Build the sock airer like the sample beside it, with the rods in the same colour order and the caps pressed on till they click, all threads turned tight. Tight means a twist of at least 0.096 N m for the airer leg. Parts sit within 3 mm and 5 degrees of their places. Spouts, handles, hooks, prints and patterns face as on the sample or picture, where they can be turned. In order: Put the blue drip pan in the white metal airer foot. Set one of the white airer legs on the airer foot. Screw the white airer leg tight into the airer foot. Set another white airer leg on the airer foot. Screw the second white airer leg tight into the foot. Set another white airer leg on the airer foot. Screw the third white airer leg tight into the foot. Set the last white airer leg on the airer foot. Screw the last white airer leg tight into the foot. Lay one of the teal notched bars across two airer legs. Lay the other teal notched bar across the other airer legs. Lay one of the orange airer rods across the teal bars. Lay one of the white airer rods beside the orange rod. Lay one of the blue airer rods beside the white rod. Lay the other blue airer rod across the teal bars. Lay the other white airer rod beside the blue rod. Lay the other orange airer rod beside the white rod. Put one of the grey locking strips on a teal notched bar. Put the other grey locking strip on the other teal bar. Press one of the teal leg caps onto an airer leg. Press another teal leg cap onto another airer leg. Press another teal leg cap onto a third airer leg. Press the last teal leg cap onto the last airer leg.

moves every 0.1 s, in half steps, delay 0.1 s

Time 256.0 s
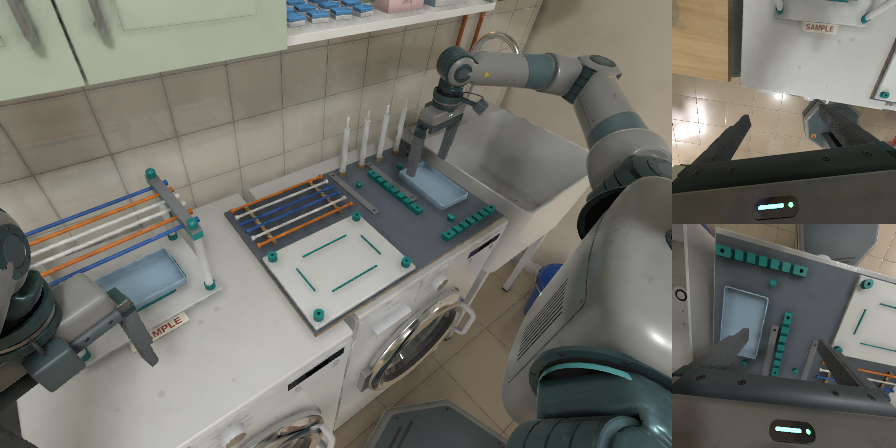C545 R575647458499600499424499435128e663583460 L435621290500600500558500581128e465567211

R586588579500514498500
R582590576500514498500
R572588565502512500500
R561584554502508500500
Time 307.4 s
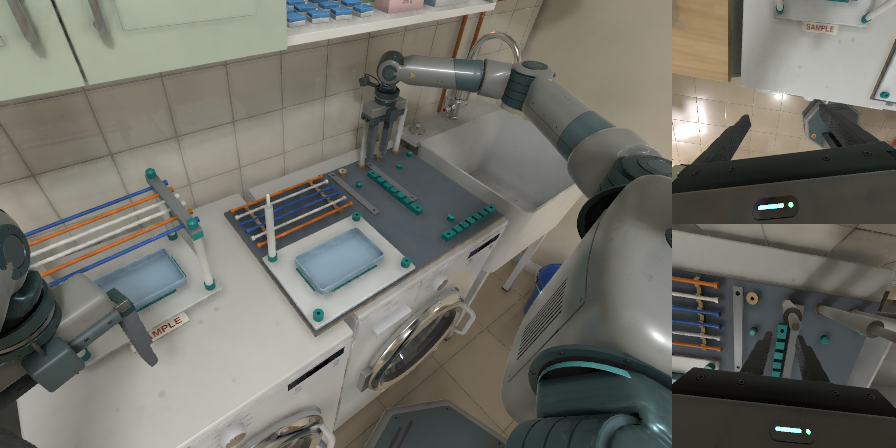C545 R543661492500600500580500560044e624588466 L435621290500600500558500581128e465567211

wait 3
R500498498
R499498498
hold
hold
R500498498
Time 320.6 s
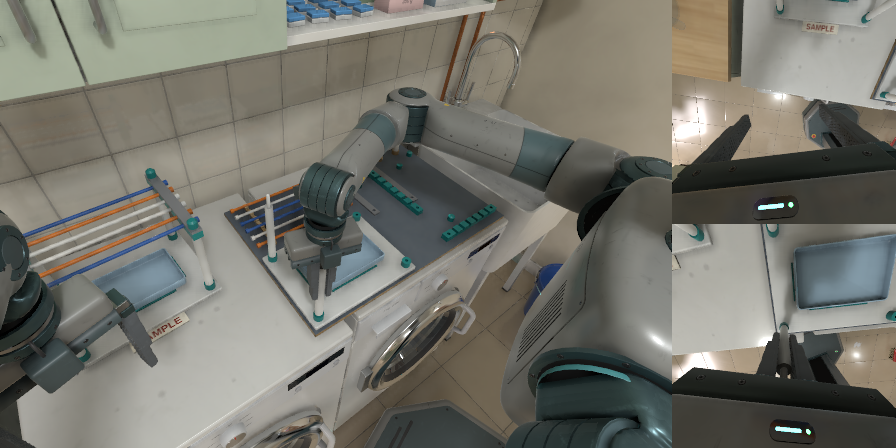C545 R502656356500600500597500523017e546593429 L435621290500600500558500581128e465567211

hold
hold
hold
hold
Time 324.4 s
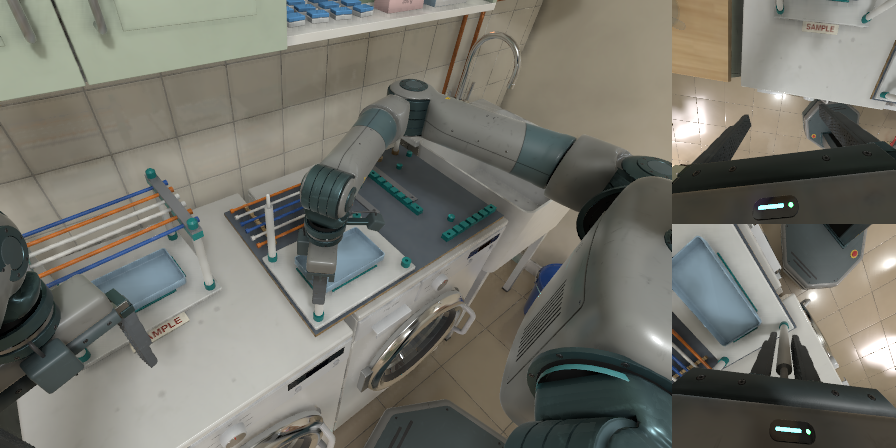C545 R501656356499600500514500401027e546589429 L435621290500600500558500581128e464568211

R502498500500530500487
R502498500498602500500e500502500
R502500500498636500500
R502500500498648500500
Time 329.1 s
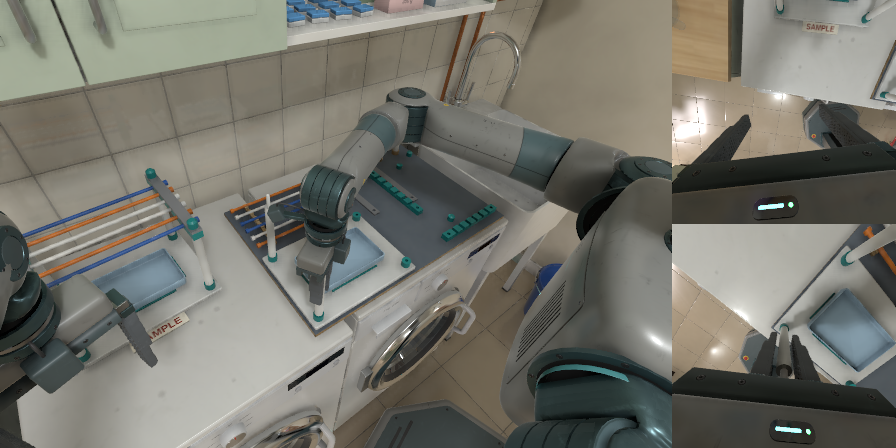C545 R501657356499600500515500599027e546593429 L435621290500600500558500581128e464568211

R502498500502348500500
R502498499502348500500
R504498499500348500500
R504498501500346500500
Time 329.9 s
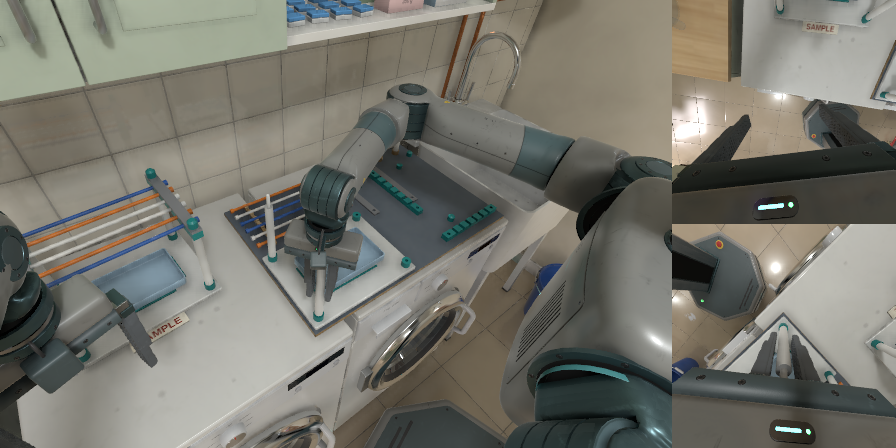C545 R501657356499600500400499505027e546590429 L435621290500600500558500581128e464568211

R502498500502348500500
R504498501500348500500
R504498501500348500500
R504498501502346500500
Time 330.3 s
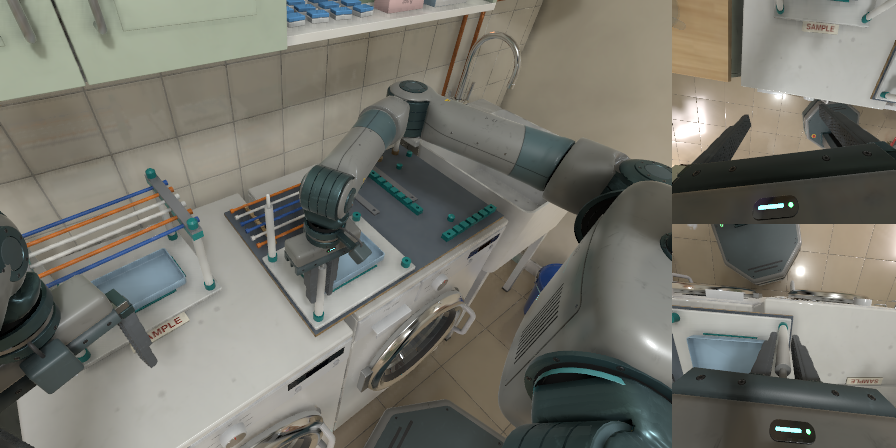C545 R501657356499600500429499429027e546589429 L435621289500600500558500581128e464569211

R502498500502346500500e499492498
R502498500502346500500
R502498500502362500500
R504500499500440500500
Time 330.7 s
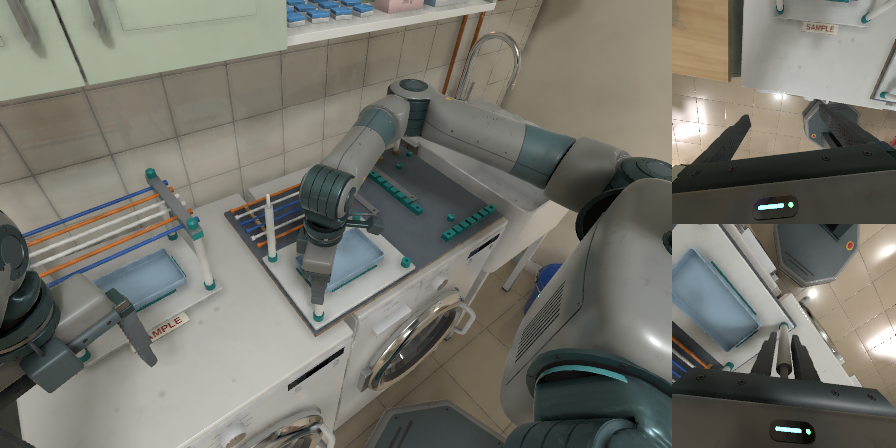C545 R501656356499600500505500400027e546588429 L435621290500600500558500581128e464567211

R504500499500530500487
R504498501498602500500
R504500501498636500500
R504500501498648500500
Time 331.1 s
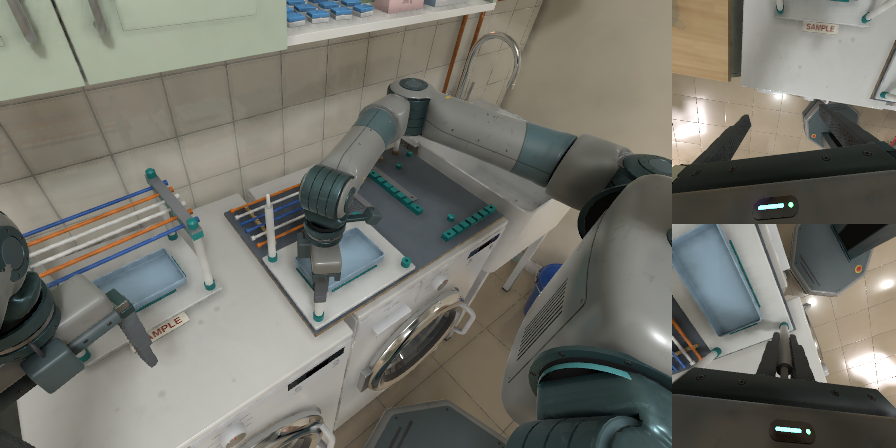C545 R501657356499600500494500400017e546589429 L435621290500600500558500581128e464567211

R504500499498652500495
R502500499498652501500
R502500499498652501500e501504502
R502500499498652501500
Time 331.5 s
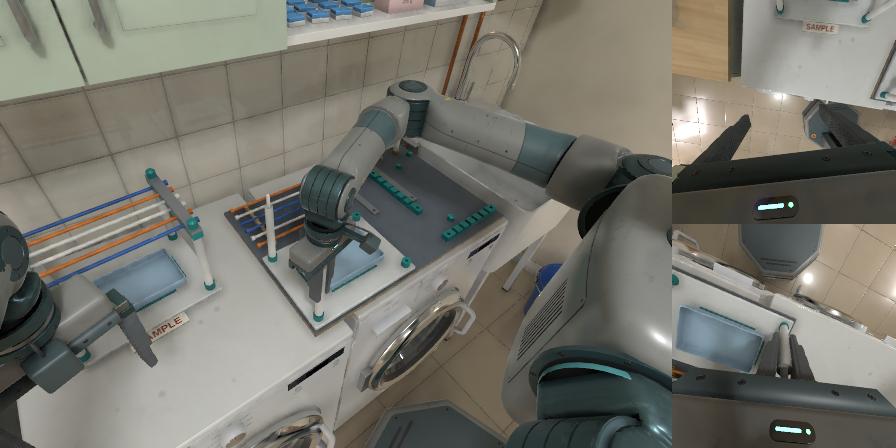C545 R501657357499600501423500436017e546590429 L435621290500600500558500581128e464567211

R503500497498654501500
R501500496498654501500
R501500496497654503500
R501500496497654503500
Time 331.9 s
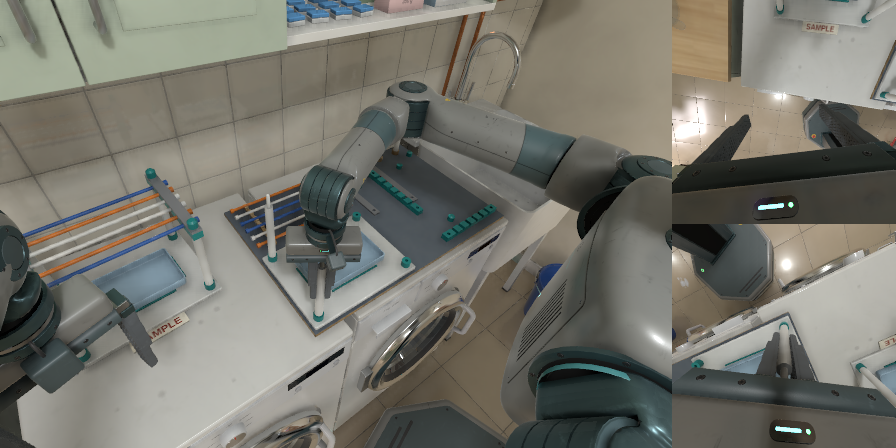C545 R502657357500600501401500515017e545590429 L435621290500600500558500581128e464568211

R499500498497654503500
R499500498497654503500
R499500498497652503500
R499500498497652503500
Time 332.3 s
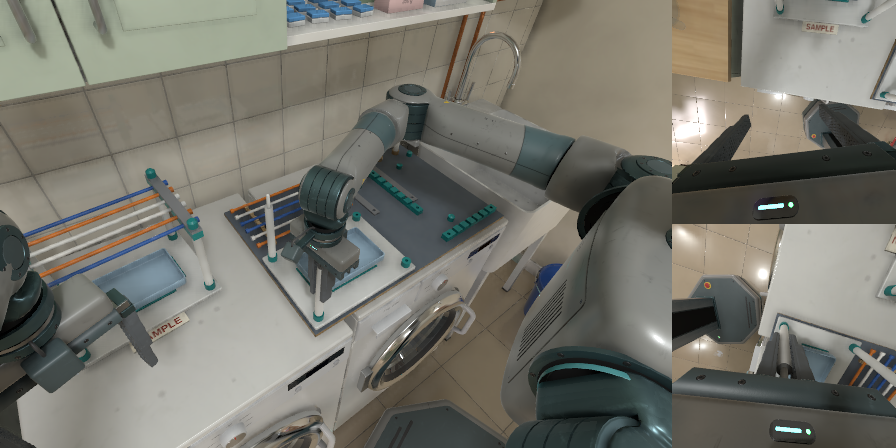C545 R502657357501600501445500583017e546592429 L435621290500600500558500581128e465568211

R499500498497654503500e503508503
R498500500499654504500
R498500500499654504500
R498500500499654504500
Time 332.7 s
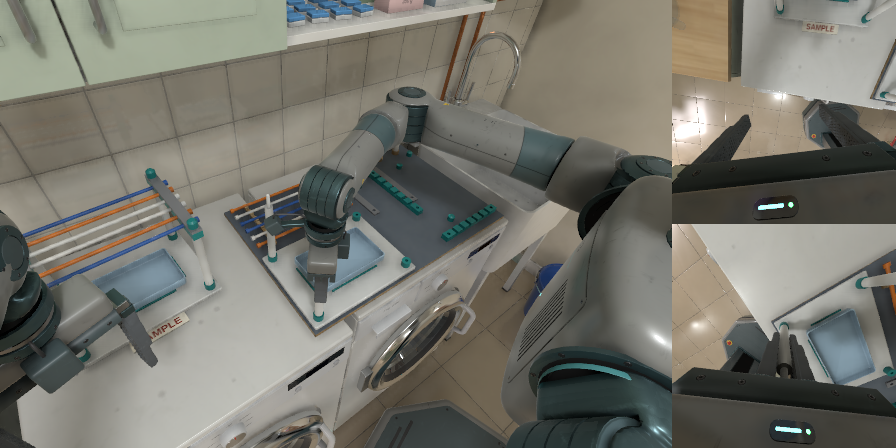C545 R502657356501600500524500597017e546593429 L435621290500600500558500581128e464567211

R498500501499654504500
R498500501499654504500
R498500501499646504500
R498500501501608502500
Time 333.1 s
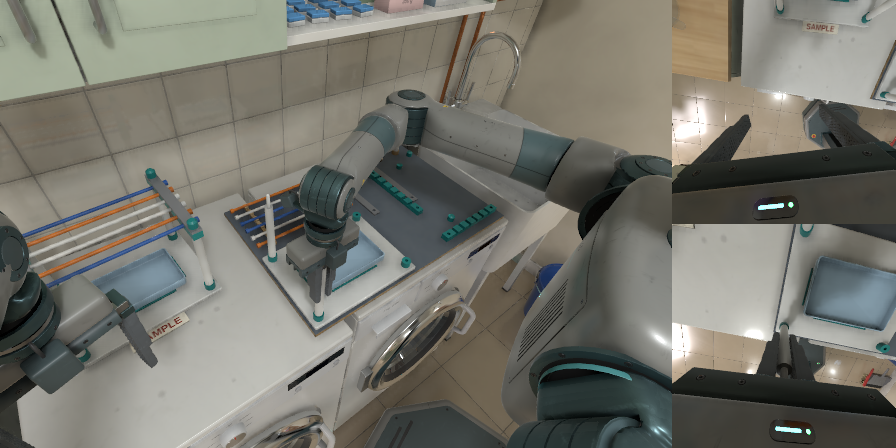C545 R502657356500600499588500547017e546595429 L435621289500600500558500581128e464567211

hold
R500500502501526502500
hold
hold
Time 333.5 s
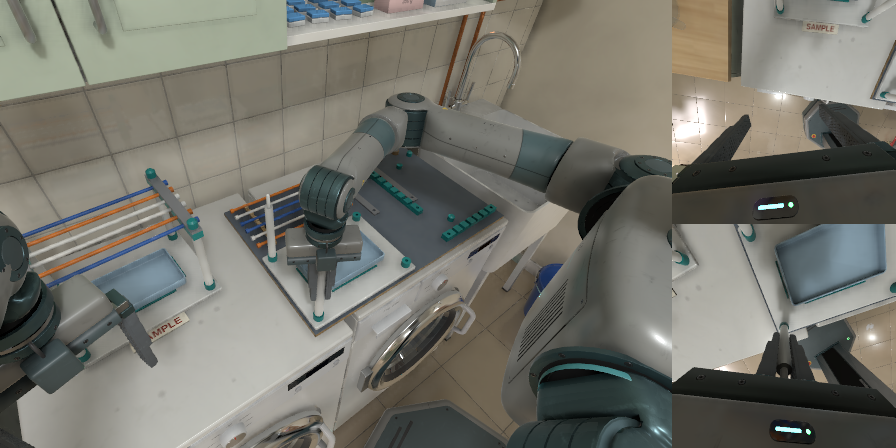C545 R502657356500600499599500512017e546596429 L435621290500600500558500581128e464567211

hold
R502498500500500500500
hold
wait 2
R501498502501452502510
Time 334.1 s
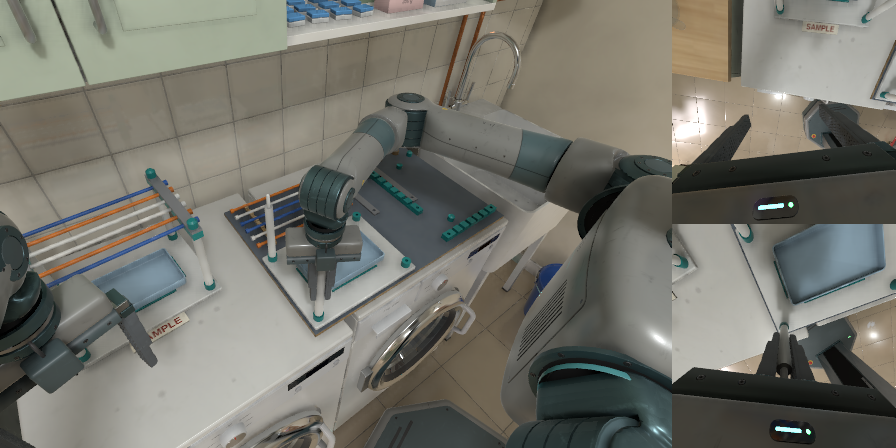C545 R502657356500600499599500511017e546596429 L435621290500600500558500581128e464567211

R500500502501406502500
R501500502501368502500
R501498502501354502500
R502498500501350502500
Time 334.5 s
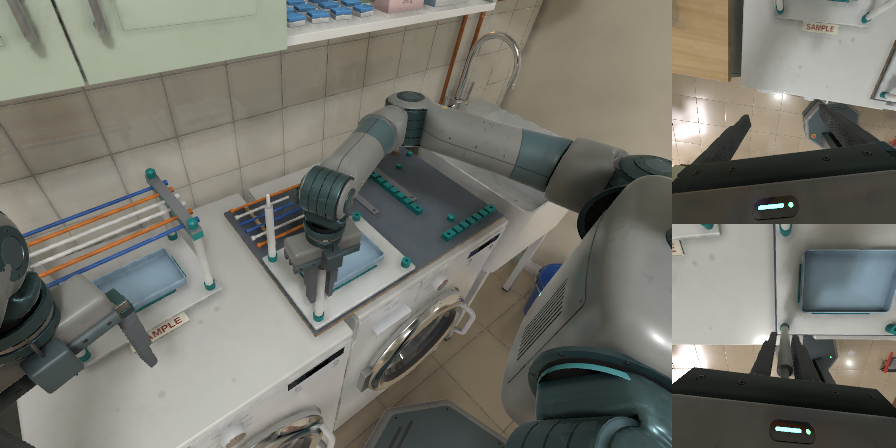C545 R501657356499600500577501564027e546595429 L435621290500600500558500581128e464567211

R504498501501348502500
R504498501502346500500
R504498501502346500500
R502498500502346500500
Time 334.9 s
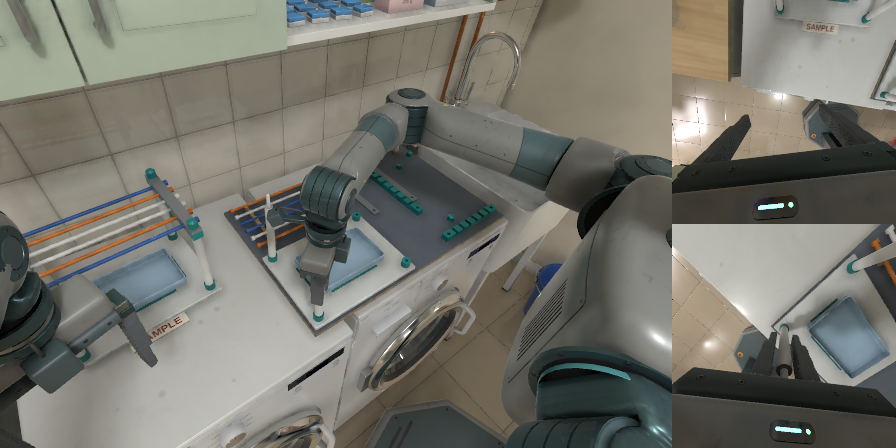C545 R501657356499600500504500600027e546593429 L435621290500600500558500581128e464567211

R502498500502348500500
R502498500502348500500
R502498500502348500500
R504498501500346500500
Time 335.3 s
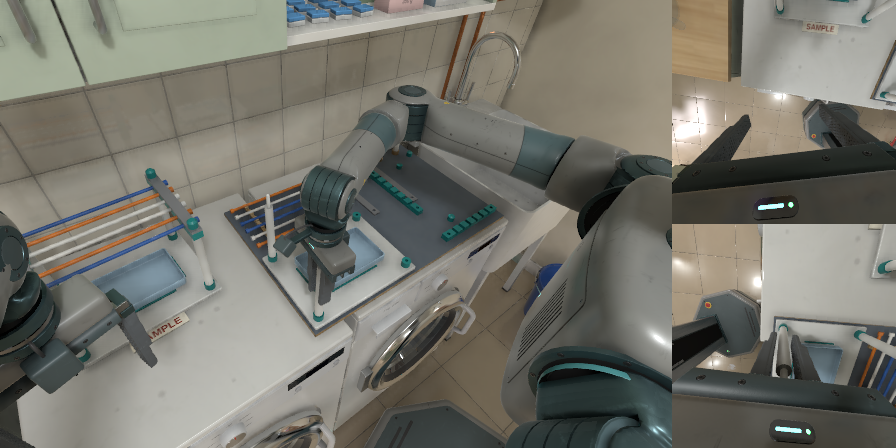C545 R501657356499600500429499571027e546592429 L435621290500600500558500581128e464567211

R504498501500346500500
R504498501502346500500
R502498500502346500500
R502498499502348500500
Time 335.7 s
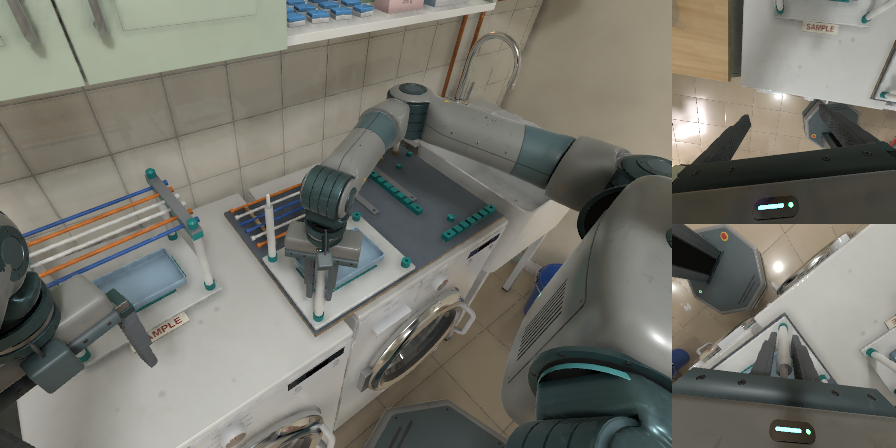C545 R501657356499600500400499494027e546591429 L435621290500600500558500581128e464567211

R502498499502348500500
R502498500502348500500
R504498501502346500500e500490500
R504498501502346500500 Le497502505
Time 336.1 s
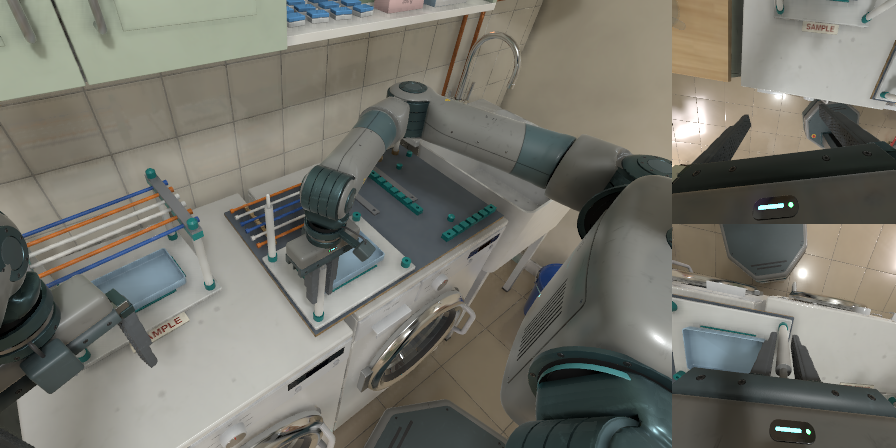C545 R501657356499600500437499422027e546590429 L435621290500600500558500581128e464567211

R504498501502346500500
R504500501502346500500
R502498500502362500500
R502498500500440500500
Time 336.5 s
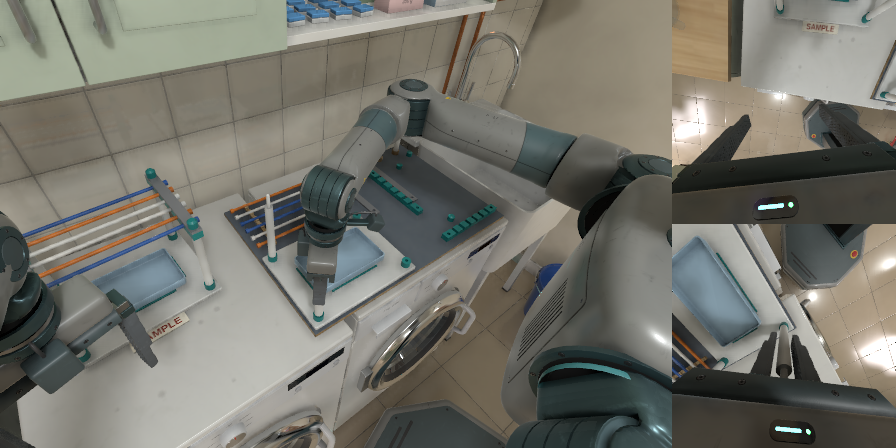C545 R501657356499600500514500401027e546589429 L435621290500600500558500581128e464568211

R502500500500530500487e497494497
R504500501500602500500 Le499496504
R504500501498636500500e499502498
R504500501498648500495
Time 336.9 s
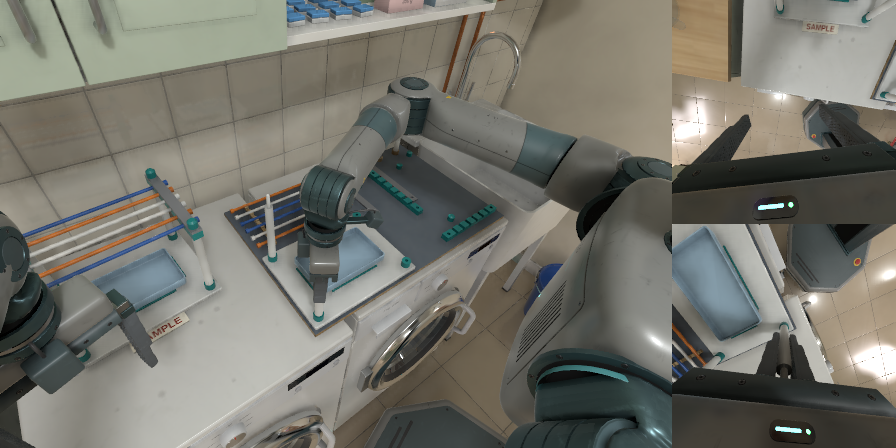C545 R501657356499600500485500401017e546587429 L435621289500600500558500581128e465567211

R502500499498652500500
R502500499498654500500
R502500499498654501500
R502500499498654501500
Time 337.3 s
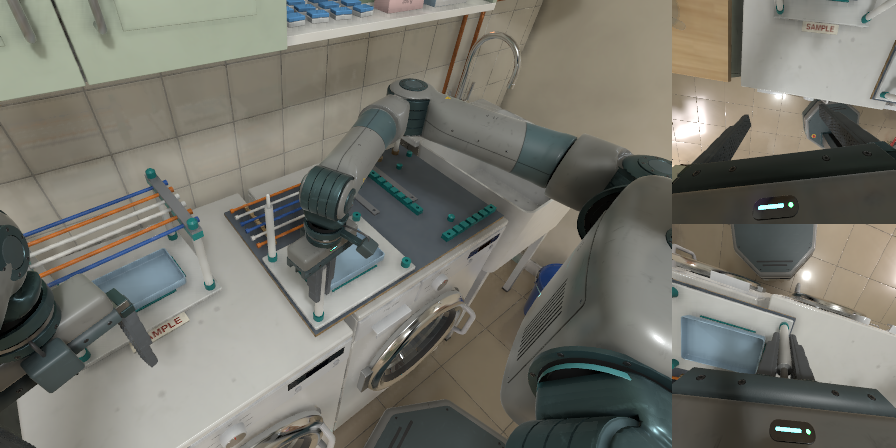C545 R501657357499600501417500445017e546589429 L435621290500600500558500581128e465567211

R502500499496654501500
R501500496495654503500
R501500496497652503500
R501500496497652503500
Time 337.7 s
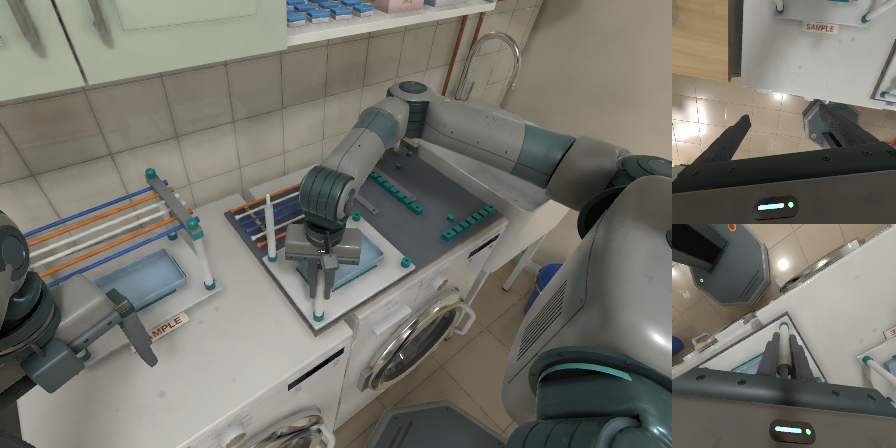C545 R502657357500600501403500525017e545590429 L435621290500600500558500581128e465567211

R499500498497652503500
R499500498497654503500
R499500498497654503500
R499500498497654505500
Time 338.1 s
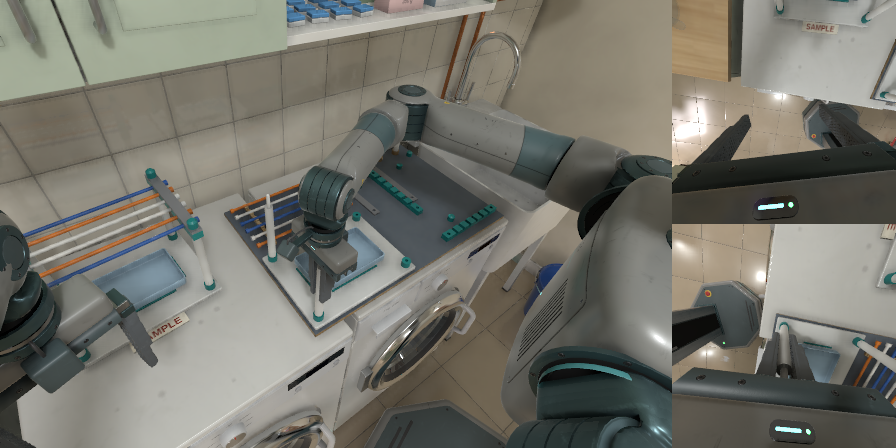C545 R502657356501600501453500588017e545592428 L435621290500600500558500581128e465567211

R498500500499654506500
R498500500499654504500
R498500500499654504500e502510500
R498500500499654504500
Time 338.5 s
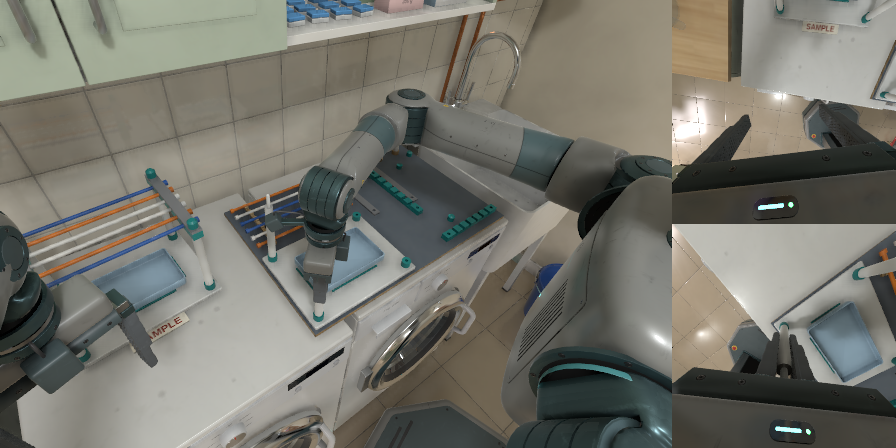C545 R502657356501600500534500594017e546594429 L435621289500600500558500581128e465567211

R498500501499652504500
R498500501499652504500
R498500501501646502500
R498500501501608502500
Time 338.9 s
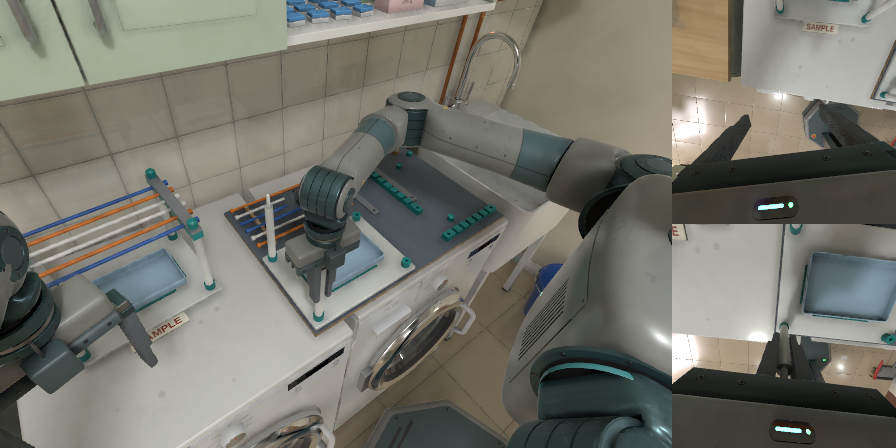C545 R502657356500600499592500539017e546596429 L435621289500600500558500581128e465567211

hold
R500500502501526502500
hold
hold
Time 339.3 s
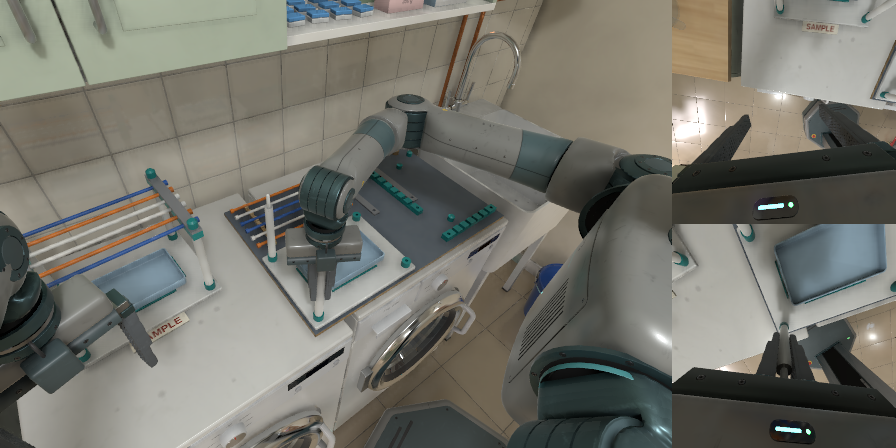C545 R502657356500600499599500512017e546597429 L435621290500600500558500581128e465567211

hold
R502498500500500500500
hold
hold
hold
R502498500500500500500
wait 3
R502498500500492502510
R501498502501452502500
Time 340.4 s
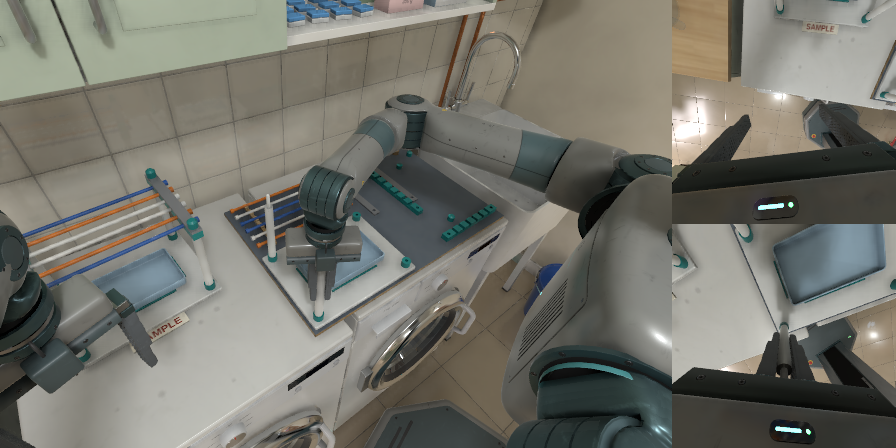C545 R502657356500600499599500511017e546597429 L435621290500600500558500581128e465567211

R501500502501408502500
R501500502501372502500
R502498500501356502500
R502498500501350502500
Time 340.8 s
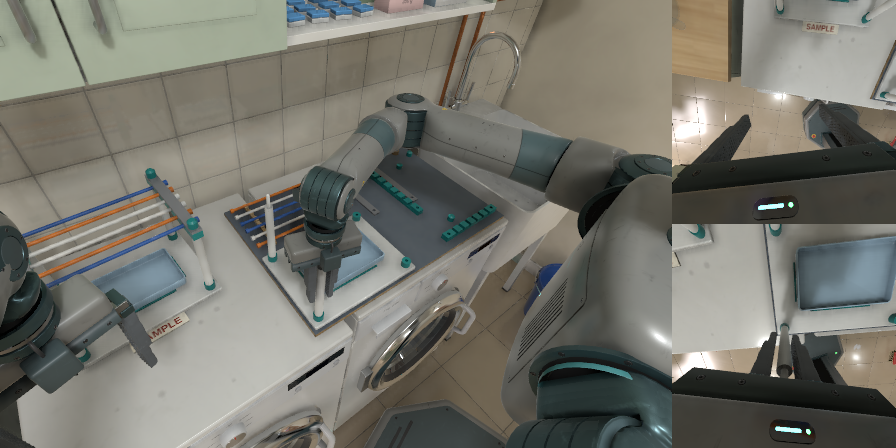C545 R501657356499600500583501556027e546595429 L435621290500600500558500581128e465567211

R502498500502348500500
R504500501502346500500
R504498501502346500500
R504498501502346500500
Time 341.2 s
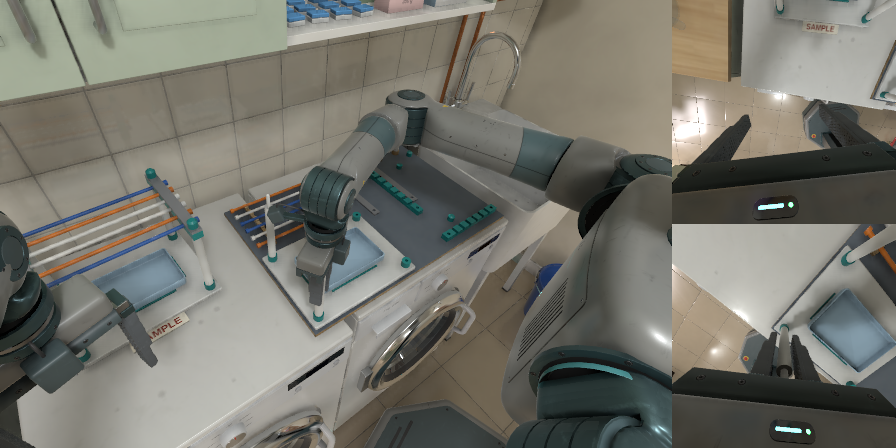C545 R501657356499600500515500599027e546594429 L435621290500600500558500581128e465567211

R502498500502346500500
R502498500502348500500
R502498499500348500500
R504498499500348500500
